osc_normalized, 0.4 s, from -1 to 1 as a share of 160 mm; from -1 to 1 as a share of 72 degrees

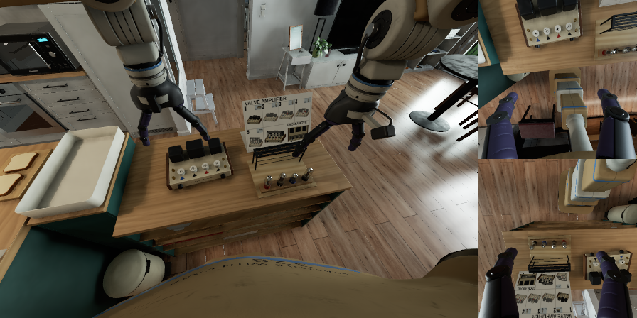R 318 -260 1278, 0 0 -100, 0 100 0, 126, tips 0 -74 146, 0 74 147. L 396 105 1289, 0 0 -100, 0 -100 0, 126, tips 0 75 146, 0 -74 147. Base. Head -8 52. Camera 90 -12 1575, 61 -8 -79, -14 -99 0

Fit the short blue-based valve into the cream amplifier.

[-0.002, 0.031, 0.006, -0.002, 0.000, 0.000, -1.00, 0.000, 0.000, 0.000, 0.000, 0.000, 0.000, -0.003, 0.031, -0.003, -0.002, 0.000, 0.000, -1.00, 0.000, 0.000, 0.000, 0.000, 0.000, 0.000, 0.048, -0.153, -0.027, 0.000, 0.000]
